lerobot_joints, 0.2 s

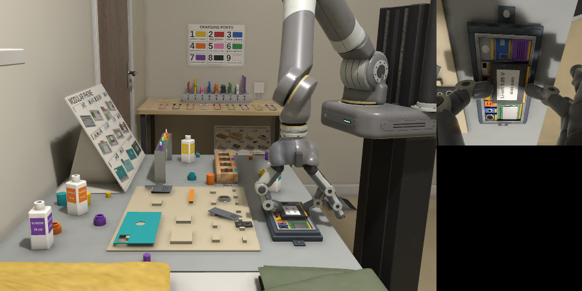R joints -17 43 28 106 -39 46 -116, 460 340 32, -4 1 -100, -96 26 4, 47, tips 0 -36 159, 30 103 173, 0 34 162, -30 103 172. Torso joints 728. Camera 914 1213 407, -29 -93 -23, -96 29 2
{"j1.pos": -17.3, "j2.pos": 42.7, "j3.pos": 27.9, "j4.pos": 106.2, "j5.pos": -39.1, "j6.pos": 45.6, "j7.pos": -116.0, "grip.pos": 31, "thumb_x.pos": 0.0, "thumb_y.pos": -36.3, "thumb_z.pos": 158.6, "index_x.pos": 30.3, "index_y.pos": 102.7, "index_z.pos": 172.6, "middle_x.pos": 0.0, "middle_y.pos": 34.1, "middle_z.pos": 161.8, "ring_x.pos": -30.3, "ring_y.pos": 103.0, "ring_z.pos": 172.1, "t1.pos": 728.1}

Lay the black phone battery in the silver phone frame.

{"j1.pos": -17.7, "j2.pos": 42.6, "j3.pos": 27.5, "j4.pos": 106.6, "j5.pos": -39.4, "j6.pos": 44.7, "j7.pos": -115.1, "grip.pos": 21, "thumb_x.pos": 0.0, "thumb_y.pos": -35.0, "thumb_z.pos": 158.2, "index_x.pos": 30.3, "index_y.pos": 102.6, "index_z.pos": 172.7, "middle_x.pos": 0.0, "middle_y.pos": 30.1, "middle_z.pos": 160.7, "ring_x.pos": -30.3, "ring_y.pos": 103.5, "ring_z.pos": 171.8, "t1.pos": 728.1}
